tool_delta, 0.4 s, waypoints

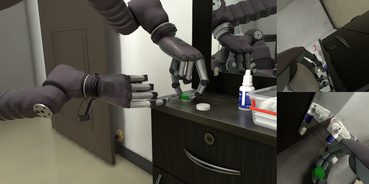R 120 148 641, 2 100 1, 75 -1 -66, 23, tips 15 23 139, 24 60 140, 6 61 140, -9 36 58, -23 35 52. L 45 151 619, 92 12 36, -36 0 93, 30, tips 15 -9 140, 15 -74 140, 7 -35 80, -9 -32 70, -22 -32 62. Camera 789, -1 21 98, 100 4 0

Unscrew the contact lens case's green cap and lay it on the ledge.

R499491500501500461486t501514497i499493498m500492497r500500500l500500500 L500500500498501500499t500500500i500500501m500500500r500499499l500500500
